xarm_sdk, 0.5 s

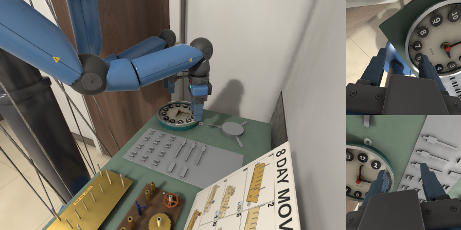R 464 172 121, 0 0 -100, 36 -93 0, 60. L 294 365 114, 0 0 -100, 64 -77 0, 60. Base. Camera 544 -371 477, -25 79 -56, 96 29 -2
right.set_servo_cartesian([464.0, 172.4, 121.2, 179.9, 0.1, 21.1])
right.set_gripper_position(539)
left.set_servo_cartesian([293.6, 364.8, 114.5, -179.9, 0.1, 39.7])
left.set_gripper_position(545)
base.move(0.0, 0.0, 0.0)

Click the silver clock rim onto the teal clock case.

finish()
